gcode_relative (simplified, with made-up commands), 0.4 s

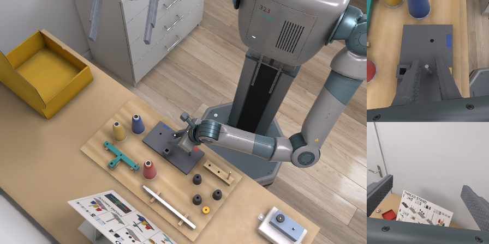R 519 -311 721, 89 36 -29, 33 -93 -13, 128. L 432 -212 72, 0 -56 -83, -100 0 0, 28. Camera 969 93 1403, -42 -20 -89, -48 88 2

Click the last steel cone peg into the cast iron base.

T1 G91 G1 X-0.8 Y0.9 Z0.4
T2 G91 G1 X2.5 Y54.7 Z61.7 A0.1 B0.0 C3.6 S27.6
